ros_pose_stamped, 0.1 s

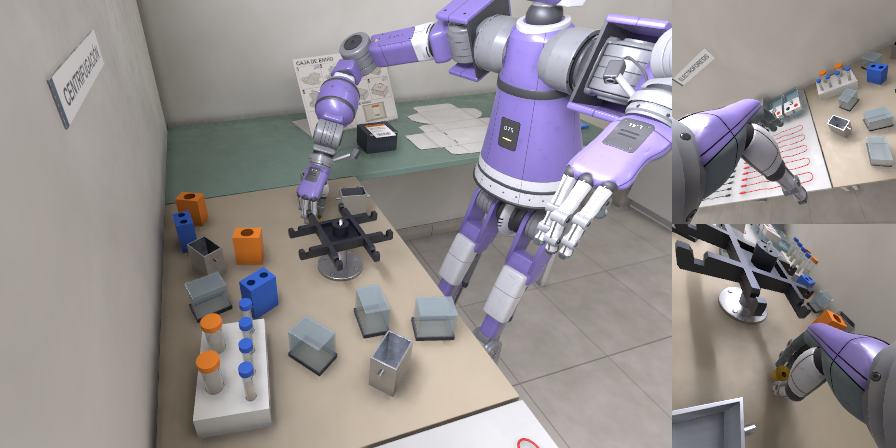R 434 -249 32, 0 0 -100, 86 52 0, 21, tips 15 28 124, 24 63 125, 6 65 125, -10 40 61. L 406 369 357, 0 0 -100, -100 0 0, 96, tips 15 12 123, 21 -106 124, 4 -106 125, -13 -107 122. Base. Camera 896 578 657, -44 -70 -56, -84 54 0
right_pose: {position: {x: 0.4336, y: -0.2488, z: 0.0323}, orientation: {x: -0.492, y: -0.871, z: 0.003, w: 0.000}}
right_gripper: {position: 0.0206}
right_thumb: {thumb_x: 0.0154, thumb_y: 0.0281, thumb_z: 0.1241}
right_index: {index_x: 0.0241, index_y: 0.0629, index_z: 0.1250}
right_middle: {middle_x: 0.0060, middle_y: 0.0645, middle_z: 0.1251}
right_ring: {ring_x: -0.0098, ring_y: 0.0403, ring_z: 0.0611}
left_pose: {position: {x: 0.4063, y: 0.3693, z: 0.3565}, orientation: {x: 0.707, y: -0.707, z: 0.000, w: 0.000}}
left_gripper: {position: 0.0960}
left_thumb: {thumb_x: 0.0151, thumb_y: 0.0120, thumb_z: 0.1231}
left_index: {index_x: 0.0211, index_y: -0.1057, index_z: 0.1242}
left_middle: {middle_x: 0.0040, middle_y: -0.1062, middle_z: 0.1253}
left_ring: {ring_x: -0.0125, ring_y: -0.1069, ring_z: 0.1215}
base: {forward: 0.0000, left: 0.0000, turn_left: 0.000}

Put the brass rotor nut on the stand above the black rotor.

right_pose: {position: {x: 0.4368, y: -0.2341, z: 0.0753}, orientation: {x: -0.461, y: -0.887, z: 0.003, w: 0.000}}
right_gripper: {position: 0.0061}
right_thumb: {thumb_x: 0.0170, thumb_y: 0.0468, thumb_z: 0.1186}
right_index: {index_x: 0.0226, index_y: 0.0545, index_z: 0.1226}
right_middle: {middle_x: 0.0062, middle_y: 0.0556, middle_z: 0.1215}
right_ring: {ring_x: -0.0098, ring_y: 0.0403, ring_z: 0.0591}
left_pose: {position: {x: 0.4064, y: 0.3692, z: 0.3564}, orientation: {x: 0.707, y: -0.707, z: 0.000, w: 0.000}}
